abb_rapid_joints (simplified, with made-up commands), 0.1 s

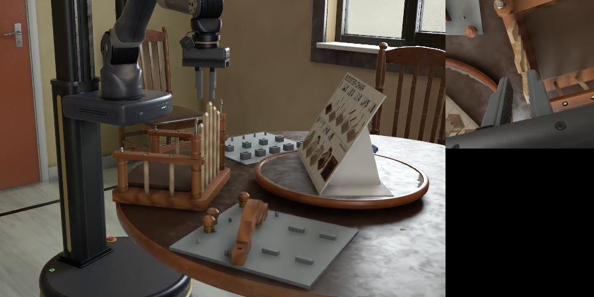R joints 28 58 37 0 85 -136, 612 -293 277, 0 0 -100, -95 -30 0, 20. Torso joints 546. Base. Camera 1404 -1476 535, -51 82 -27, 85 53 1
MoveAbsJ [28.0,57.8,37.3,-0.2,84.8,-135.7], v10, fine, tool0;
g_MoveTo 19.8;
Set_torso [546.1];
Set_base [0.0,0.0,0.0];

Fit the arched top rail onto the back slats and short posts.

Set_base [0.0,-10.6,0.7];
